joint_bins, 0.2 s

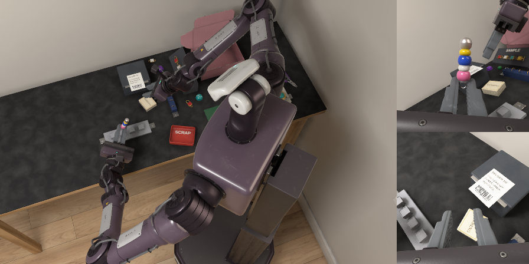R joints 87 63 -124 119 -11 -41 -75, 516 -197 138, 69 14 -71, 21 -98 0, 30. L joints 42 43 -93 87 25 29 -151, 505 -4 149, 41 -91 3, -81 -38 -45, 10. Torso joints 859. Base. Camera -70 465 1521, 21 -39 -90, -87 -50 2

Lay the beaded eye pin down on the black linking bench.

128 128 128 128 128 128 128 69 128 131 130 134 121 119 141 0 128 128 128 128
